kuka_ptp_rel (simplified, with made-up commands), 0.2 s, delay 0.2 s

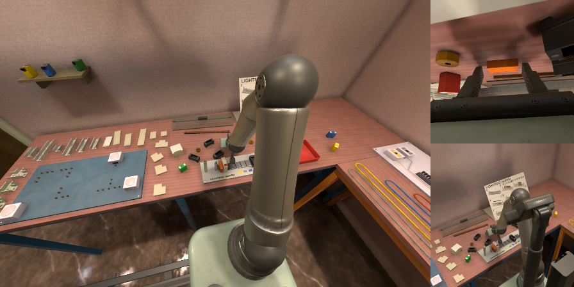R joints 12 24 8 137 7 -26 -8, 536 -50 20, 70 -8 -71, 11 99 0, 63. Torso joints 472. Base. Head -12 49. Camera 9 134 631, 65 -13 -75, -20 -98 0

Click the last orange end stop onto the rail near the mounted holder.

GRIP(23.1)
